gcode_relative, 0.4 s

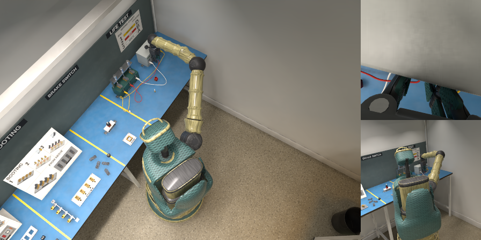R 879 -465 58, -1 -1 -100, 36 -93 0, 30. Base. Camera -419 204 1847, 35 -25 -90, -59 -80 -1

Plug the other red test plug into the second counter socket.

G91 G1 X-0.9 Y0.9 Z11.8 A-0.1 B-0.7 C0.0 S29.6
